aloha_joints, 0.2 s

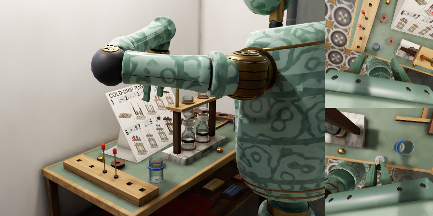R joints 94 101 -102 141 97 -83 50, 310 -384 153, 18 4 -98, 26 -97 0, 11. L joints 103 39 -76 123 136 -126 129, 419 136 306, 17 0 -99, 1 -100 0, 65. Torso joints 301. Base. Camera -215 984 564, 55 -79 -27, -82 -57 -2
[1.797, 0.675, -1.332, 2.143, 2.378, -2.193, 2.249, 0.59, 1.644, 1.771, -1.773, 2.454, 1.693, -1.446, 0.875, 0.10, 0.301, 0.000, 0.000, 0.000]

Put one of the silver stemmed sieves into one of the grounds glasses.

[1.796, 0.675, -1.332, 2.142, 2.377, -2.193, 2.248, 0.59, 1.685, 1.772, -1.589, 2.500, 1.941, -1.643, 0.967, 0.00, 0.301, 0.000, 0.000, -0.001]
